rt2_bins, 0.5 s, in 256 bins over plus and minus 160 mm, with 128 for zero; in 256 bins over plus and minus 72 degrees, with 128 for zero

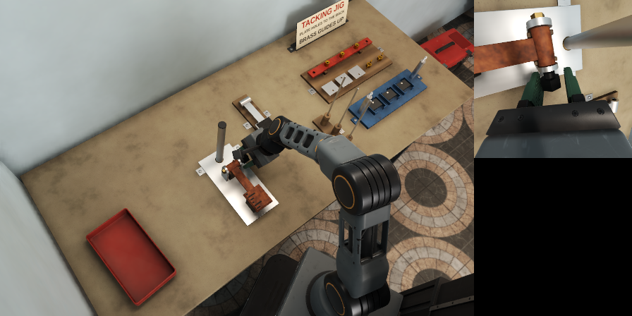R 461 -236 50, 45 17 -88, 85 -40 36, 37. Base. Camera 295 303 1088, 16 -45 -88, -88 -47 8

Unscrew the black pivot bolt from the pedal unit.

0 124 129 128 162 193 139 152 128 128 128
